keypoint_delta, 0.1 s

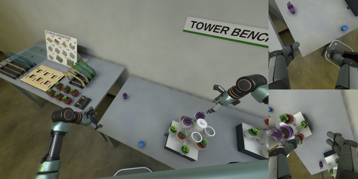R 453 592 335, -9 99 10, 74 0 67, 74, tips 0 -46 145, 12 45 147, -12 45 147. L -235 706 304, 41 87 29, 57 0 -82, 76, tips 0 47 145, 12 -45 147, -12 -46 147. Base. Head -5 52. Camera 1634, 0 79 61, 100 0 0

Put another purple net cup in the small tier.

R533560479485498536520497500t500500500i500500500m500500500 L500500500502500497497500504t500500500i500500500m500500500 B500500500
